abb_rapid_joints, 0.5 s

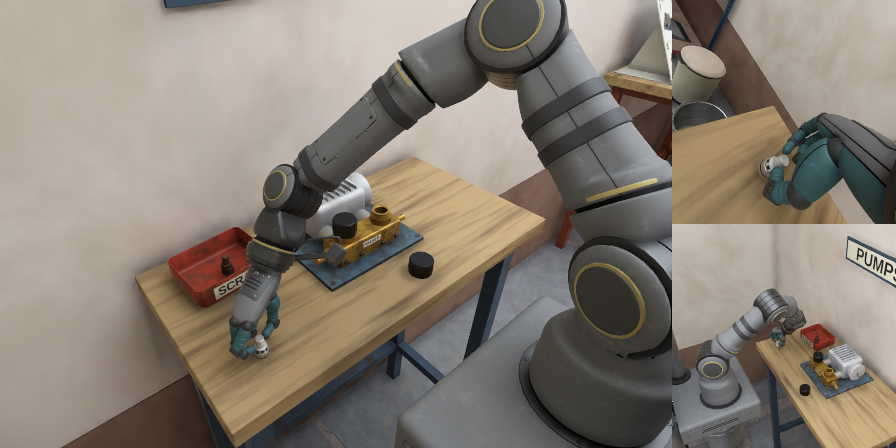R joints 18 45 44 107 17 40 -105, 386 235 842, -2 5 -100, -32 95 6, 10, tips 14 23 90, 14 56 92, 5 36 62. Torso joints 535. Base. Camera 15 385 1325, 64 -50 -59, -62 -78 -1
MoveAbsJ [17.8,45.5,43.9,106.8,16.8,39.7,-105.4], vmax, fine, tool0;
g_MoveTo 10.2;
Set_thumb [13.9,23.3,90.5];
Set_index [14.4,55.7,92.1];
Set_middle [5.4,36.5,62.2];
Set_torso [534.6];
Set_base [0.0,0.0,0.0];

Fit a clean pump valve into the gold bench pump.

g_MoveTo 0.5;
Set_thumb [14.7,28.4,90.6];
Set_index [15.8,45.0,92.1];
Set_middle [5.4,36.5,62.4];
